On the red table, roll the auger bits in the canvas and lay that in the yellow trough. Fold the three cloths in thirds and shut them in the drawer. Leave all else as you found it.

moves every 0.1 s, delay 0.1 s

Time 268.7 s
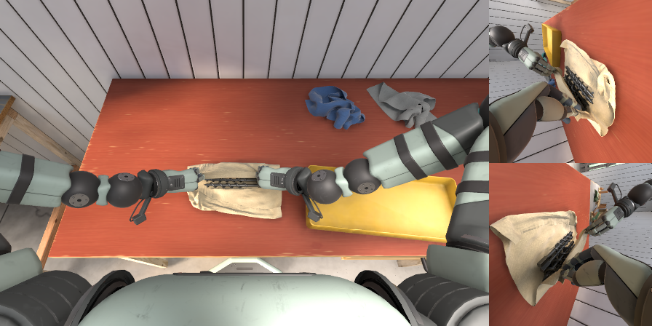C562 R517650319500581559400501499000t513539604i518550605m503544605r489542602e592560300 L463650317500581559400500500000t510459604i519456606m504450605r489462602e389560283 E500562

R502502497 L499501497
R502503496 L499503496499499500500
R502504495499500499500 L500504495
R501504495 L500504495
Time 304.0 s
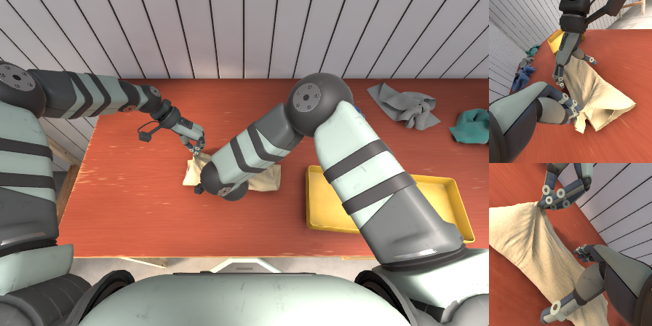C562 R493664328500600507507493599081t513478597i518600598m503601599r490601596e528567307 L462655341500597476400500500000t511461603i519458606m503458607r489462602e419560306 E500562

R501505498
R501504498
R501503499
R501502499
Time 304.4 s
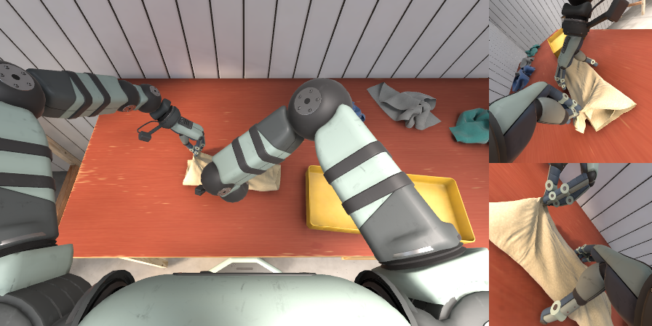C562 R493665328500600507507493599081t513478597i518600598m503601599r490601596e528569307 L462655341500597476400500500000t511461603i519458606m503458607r489462602e419560306 E500562

hold
hold
R501499499t500503503i500495503m501495503r500496503
R501497499500501500500t500507504i500492505m501492505r500492505
R501497499t500510506i500489506m500489506r500489506
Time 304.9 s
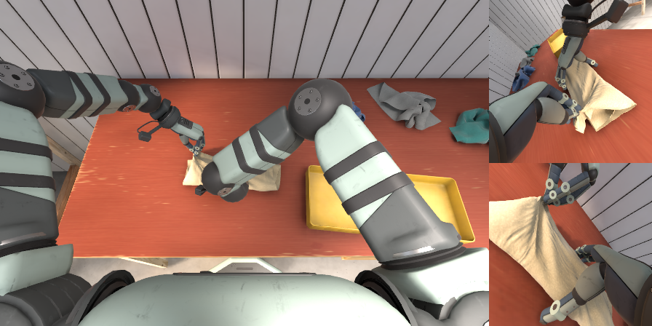C562 R493665328500600507508494599081t513479598i518596600m503597601r490598598e528569308 L462655341500597476400500500000t511461603i519458606m503458607r489462602e419560306 E500562

R501497499t500511505i500489505m500489504r500488504
Ri500488503m500488502r500489502
R501498499t500509503i500489501m500489500r500489501
Rt500510502i500491500m500489500r500489500
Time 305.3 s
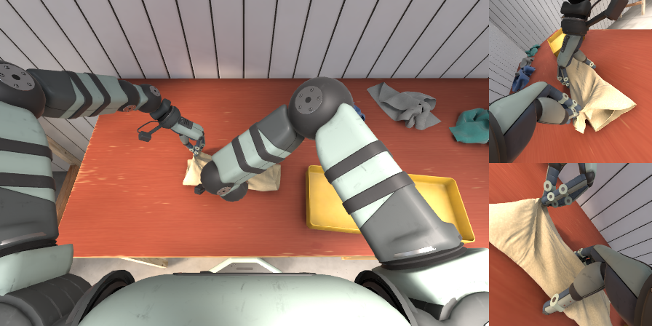C562 R493664328500600506508494599081t513487602i518584605m503583605r490584602e528569308 L462655341500597476400500500000t511461603i519458606m503458607r489462602e419560306 E500562

R501499499t500512502i500489500m500489500r500489500
Ri500488500m500488500r500489500
Rt500497499i500493500m500495500r500495500
Ri500493500m500495500r500495500
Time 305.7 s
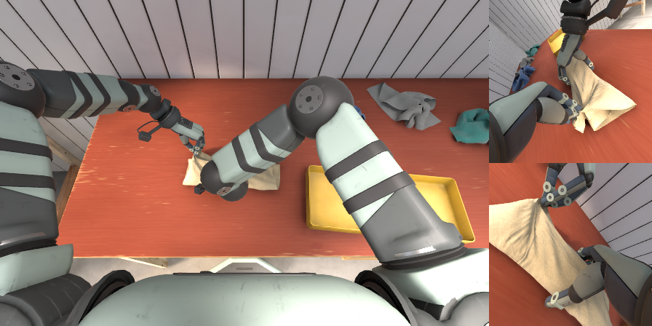C562 R493664328500600506508494599067t513493604i518573605m504573605r490573602e528568308 L462655341500597476400500500000t511461603i519458606m503458607r489462602e419560306 E500562

Rt499508502i500497501m500499500r500494500
Rt500521503i500492500m500497500
Rt500530502i500488499m500495499
Rt501532501i500487499m500494499
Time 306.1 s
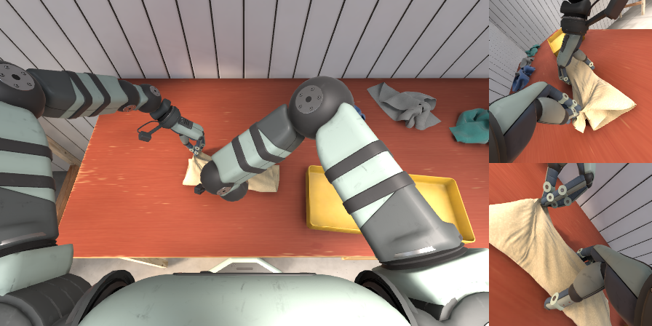C562 R493664328500600506508494599061t513496604i518569605m504570605r490570602e528568308 L462655341500597476400500500000t511461603i519458606m503458607r489462602e419560306 E500562

Rt501528500i499488499m500495499r500496500
Rt501524498i499489499m500495500r500495500
Rt501523497i499489498m500495499r500495500
Ri500488498m500495500r500495500
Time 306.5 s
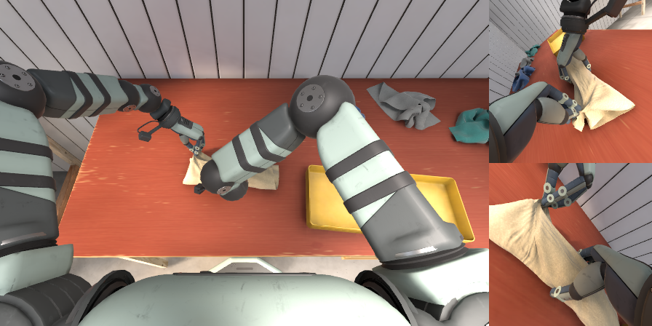C562 R493664328500600506508494600045t513507605i517564605m504565605r490566603e529568308 L462655341500597476400500500000t511461603i519458606m503458607r489462602e419560306 E500562

Rt501523496i500487498m500494499r500494500
Rt501519497m500494500r500493500
Rt500514498i500491499m500495500r500492500
Rt500508499i500493499r500492499
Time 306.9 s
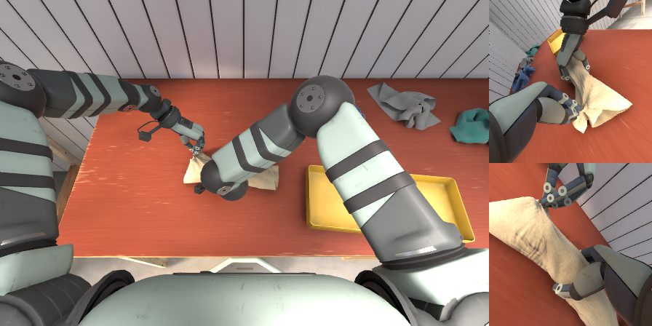C562 R493664328500600506508494600034t514513604i517560605m504560605r490561603e528568308 L462655341500597476400500500000t511461603i519457606m503458607r489462602e419560306 E500562

Rt499506500i500494500
Rt499505500i500496500m500499500r500494499
Rt499504500r500494499
Rt499504500i500497500
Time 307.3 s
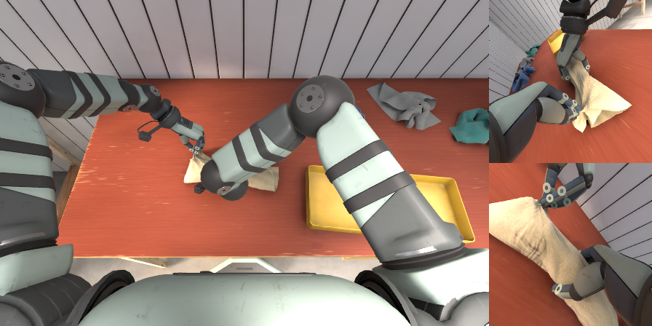C562 R493664328500600506508494599034t514512604i518559605m504558605r489558603e528568308 L462655341500597476400500500000t511461603i519457606m502458607r489462602e419560306 E500562

Rt499503500r500497499
hold
Rt499503500 Lt508466476
hold
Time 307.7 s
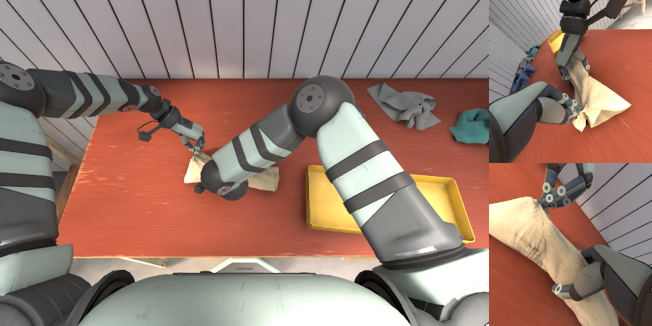C562 R493664328500600506508494599035t514512604i518559606m504558605r489558603e528568308 L462655341500597476400500500000t511458602i519456606m503462605r489462602e419560306 E500562

Rt499502500i500497500 L501501500
L501503500t506474480
Rr501498499 L501503501t506481485i497519488m501506496
R501501499500499500500t499502500 L500503501t506481486
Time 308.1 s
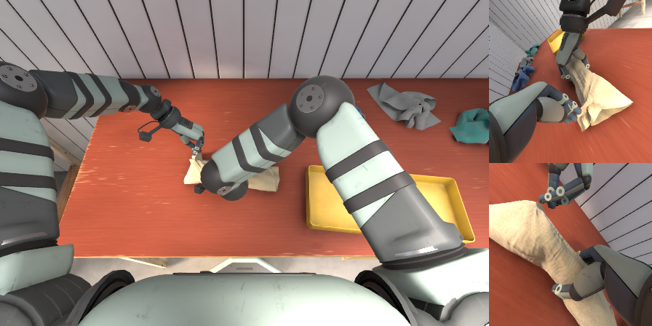C562 R493664328500600506508494599033t514512604i518557606m504558605r489557603e528568308 L462656342500597476400500500000t511448597i518464603m504468602r489462602e419561306 E500562

L500504501
Rr500499500 L500504501t504494497i499508496m500497500r500496500
R502501498 L500503501
L501503500t504492497i499510495
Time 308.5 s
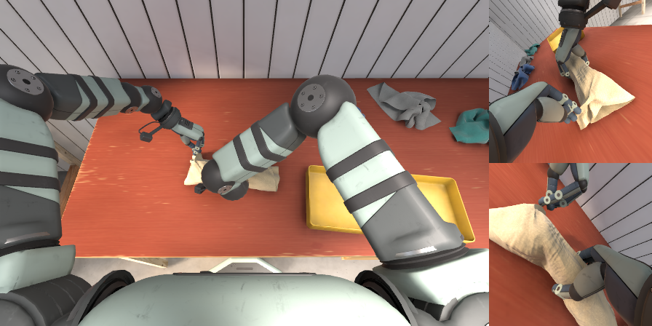C562 R493664328500600506507494600033t514512604i518557606m504558605r490557602e529568308 L462657343500597476400500500000t511448597i517462604m504467601r490459602e420563307 E500562

Rm500499501 L501504500499500500500t506481485i498521487m501507497r500503501
R502501499500499499500 L501504501
Lr500503500
Rt499502500i500498500m500499500 Lt506482486i497519488
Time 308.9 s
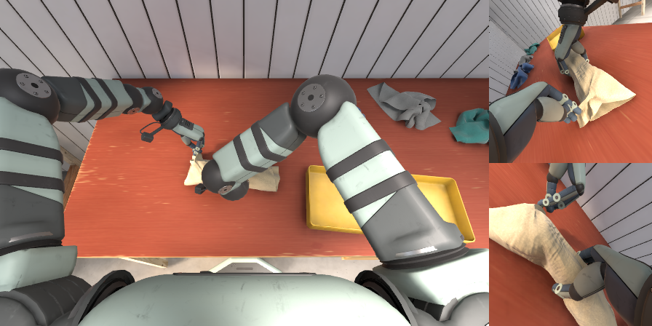C562 R493664328500600506506494600032t514513604i518557606m504558606r489557603e529568308 L462659343500597475400500500000t511447597i517464603m504468602r489462603e421565307 E500562

hold
hold
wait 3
Lt503497499i499506496m499496500r500496500
Lt502501502i500504497m499495501
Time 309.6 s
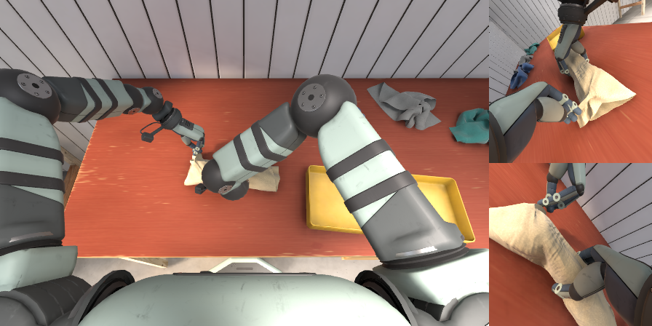C562 R493664328500600506506494600032t514513604i518557606m504557605r489557603e529568308 L462659343500597475400500500000t511447597i517465603m504468602r489462602e421565307 E500562

Lt502504504i501502497m499494501
Lt504489494i498514492m500503499r500503500
Lt505481485i496515491m501508497
Li497516491
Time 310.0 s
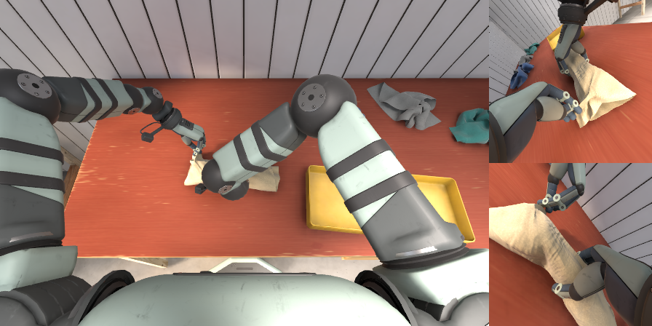C562 R493664328500600506506494600032t515513604i518557606m504557605r489557603e529568308 L462659343500597475400500500000t513447598i518465602m504465602r489460602e421565307 E500562

Li497518489
Lt502502502i500504498m499496501r500496500
Lt502506504i501501499m498494501
R501499499500500500500 Lt501510505i501498501m498493502
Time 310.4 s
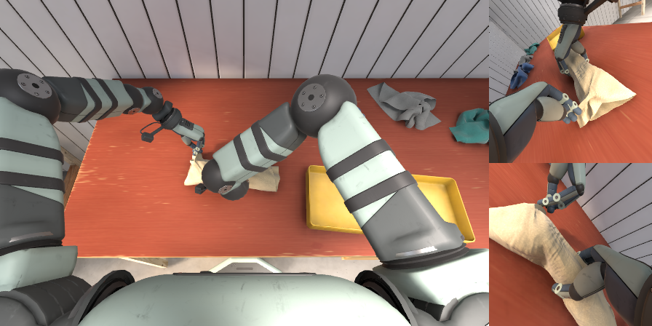C562 R493664328500600506506494600032t515513604i518557606m504557605r489557603e529568308 L462659343500597475400500500000t512447598i519464602m504466601r489459602e421565307 E500562

Lt501502500i498504498m499500501r500503500
Rt498503500m500499500 Lt501508504i499501500m500500502
Lt501512505i499499500m500499502
Rt499503500m499500500 Lt501504502i498502499m500500501
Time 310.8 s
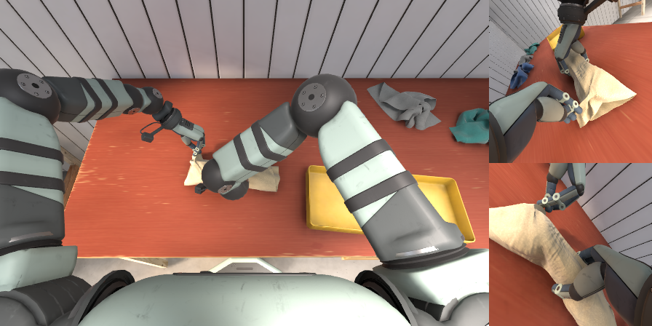C562 R493664328500600505507495600032t514512605i518556606m504557605r489557603e529568308 L462659343500597475400500500000t512450599i519463603m503465603r489462602e421564307 E500562

Rt499497501i500507501m500508501r500507501 Lt504489493i496511495m501504498
Rt499487501i500521501m500520501r500516502 Lt506478482i496519489m502508495
Rt499482500i500525500m500525501r500522501 Lt506479483
Rt499482498i500523498m500521499r500518500 Lt506481485i496519488m501507496
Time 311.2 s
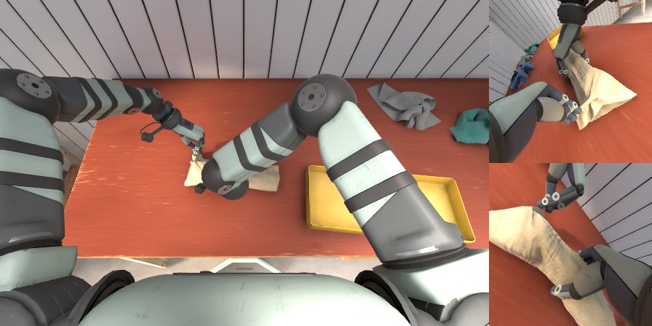C562 R493664328500600505507495600060t513501606i518575607m503574607r489572605e529567308 L462659343500597475400500500000t511446596i517465603m504468602r489462602e420564307 E500562

Rt499487497i500514497m500513498r500515498 Lt506483487
Ri500505499r500509498
Rt500499500 Lt502516508i500494502m499491503r500496500
hold
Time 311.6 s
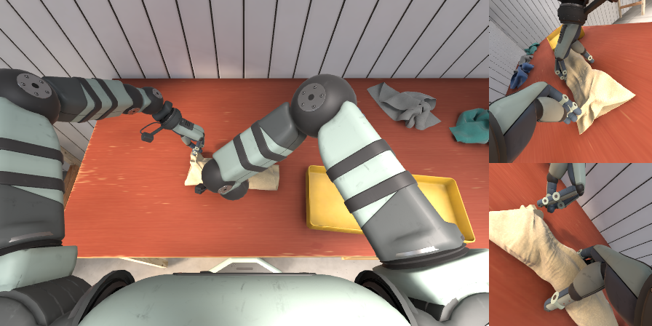C562 R493664328500600505506495600081t512489603i518586605m503586605r489586603e529568308 L462659343500597475400500500000t511447597i518464603m504468601r489462602e420564307 E500562

Lt502503503i500503498m499494501
Lt502498501i500507496m499496502
Rt500501500 Lt501504504i500503497m499494503
Lt499513507i500497500m499493504
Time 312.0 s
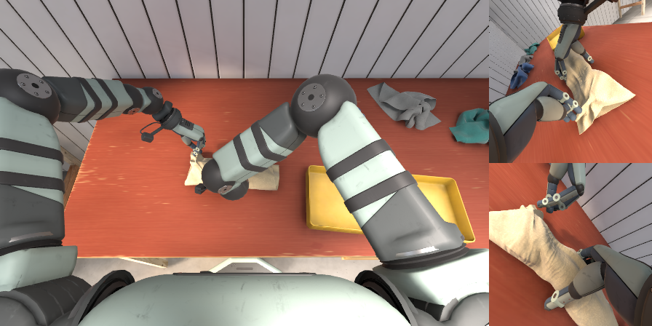C562 R493664328500600505506495600081t512492604i518586605m503586605r489587602e529568308 L462659343500597475400500500000t512447598i520464602m504465602r489458602e420564307 E500562

Lt499516506i500495501
Lt499517506i500495502m499494503
Li500496501m499494502
Lt498515505i501497500
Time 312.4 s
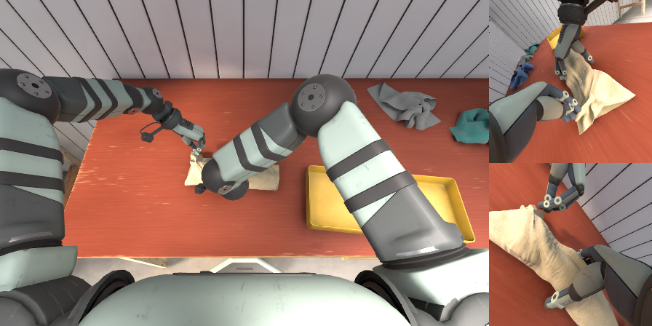C562 R493664328500600505506495600081t513492604i518586605m503586605r489587602e529568308 L462659343500597475400500500000t512451601i519460602m504464601r489458602e420564307 E500562

Lt498514504i501497500
Lt498512504i501498501
Li501498501
Lt497509504i501499501m499495503
Lt497512504i502498501
hold
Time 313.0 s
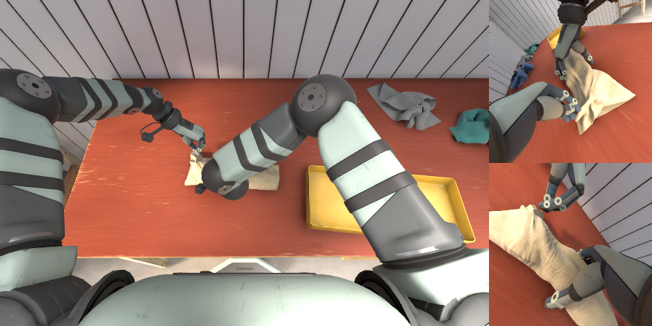C562 R493664328500600505506495600081t513492604i518586605m503586605r489587602e529568308 L462659343500597475400500500000t512452602i520460602m503463601r489458602e420564307 E500562

Lm499494503
Li501498501
Lt496511503
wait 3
Lm500495503
hold
hold
Lt495510503i501499501
hold
hold
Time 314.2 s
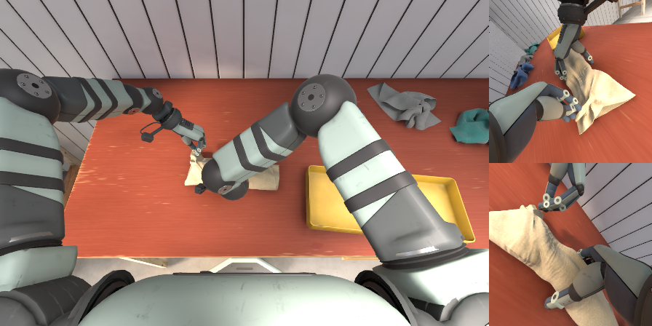C562 R493664328500600505506495600081t513492604i518586605m503586605r489587602e529568308 L462659343500597475400500500000t513454603i522459604m504463602r489458602e420565307 E500562

Lt494511503i501498501
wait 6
Li501498501
hold
R501497500t500497499i500503499m500503500r500504500
R501492500t500494497i500507497m500507498r500507498 Lt495506501i500503499m499498502r500501500
R502486501500501500500t500491496i500510495m500510496r500510496 Lt497495496i498509496m500503500r500504500
R503482502t500492496i500509495m500508496r500508496 Lt500482487i496516492m501507498
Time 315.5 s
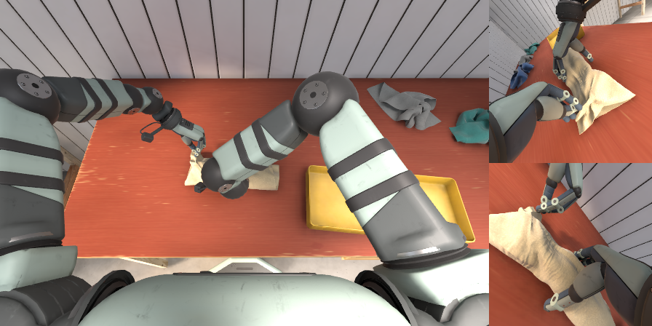C562 R493661328500600505507495600081t513487602i518590604m503593603r489593601e529565308 L462659343500597475400500500000t513454602i522461604m504464602r489459602e420564307 E500562

R504480502i500507496r500505497 Lt503473478i495519489m501509496
R505480501i500505497m500502499 Lt504476481r500501500
R508481500500500501500i500503497 Lt505480484i499518489
R511481499500499502500i500503498 Lt502493496i501506496m500498499r500496500
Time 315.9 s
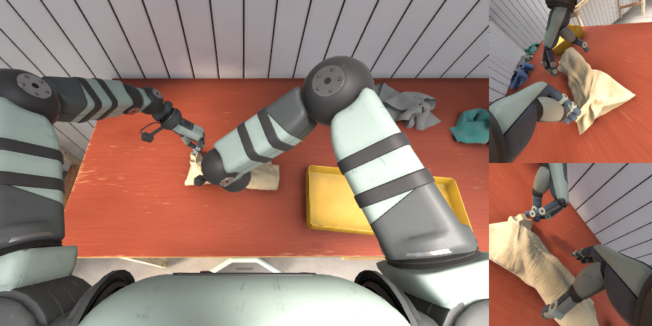C562 R495653329500600505507495600081t513482599i517594602m503597601r489598598e533559308 L462659343500597475400500500000t511448598i517466602m504467601r489462602e421565307 E500562

R515485498500498504500t500499500i500503498 Lt501498500i502502498m499496500
R518489498499496506500i500503498 Lt500502503i503501498m499494501
R521493498499495508500i500503497 Lt500506505i503499499m498494503
R523495497499494508500i500503497 Lt498513505i501495501m499494503
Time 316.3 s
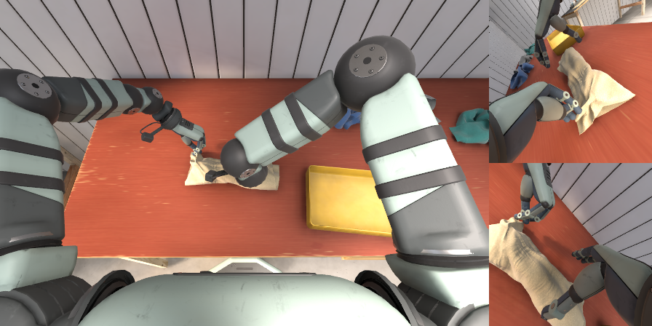C562 R502648329490599504502496600081t513481599i517594602m503597601r489598598e546553309 L462659343500597475400500500000t512449601i520464601m503463601r489458602e420565307 E500562

R522496497499494508500e553500501 Lt498515505i501494501m499494503
R519496497498495507500e553503498
R515497498498496506500e543504496 Lt498509503i501498501m499496502
R511498498499497505500 Lt497508503
